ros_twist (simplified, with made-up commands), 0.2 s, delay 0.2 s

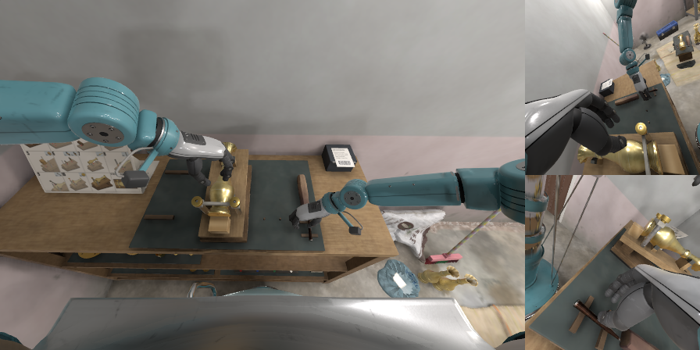R 354 -146 45, 0 -1 -100, 8 100 -1, 27, tips 16 26 125, 24 68 125, 7 68 125. L 361 111 312, 0 0 -100, -49 87 0, 27, tips 15 -26 125, 23 -67 126, 6 -68 126. Base. Head 0 52. Camera 111 0 644, 61 0 -79, 0 -100 0

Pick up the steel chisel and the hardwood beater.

right_twist: {linear: {x: -0.001, y: -0.016, z: -0.001}, angular: {x: 0.00, y: 0.00, z: 0.00}}
right_gripper: {position: 0.027}
right_thumb: {thumb_x: 0.000, thumb_y: 0.000, thumb_z: 0.000}
right_index: {index_x: 0.000, index_y: 0.000, index_z: 0.000}
right_middle: {middle_x: 0.000, middle_y: 0.000, middle_z: 0.000}
left_twist: {linear: {x: 0.000, y: 0.000, z: 0.000}, angular: {x: 0.00, y: 0.00, z: 0.00}}
left_gripper: {position: 0.027}
left_thumb: {thumb_x: 0.000, thumb_y: 0.000, thumb_z: 0.000}
left_index: {index_x: 0.000, index_y: 0.000, index_z: 0.000}
left_middle: {middle_x: 0.000, middle_y: 0.000, middle_z: 0.000}
cmd_vel: {linear: {x: 0.000, y: 0.000}, angular: {z: 0.00}}
head: {pan: 0.00, tilt: 0.00}
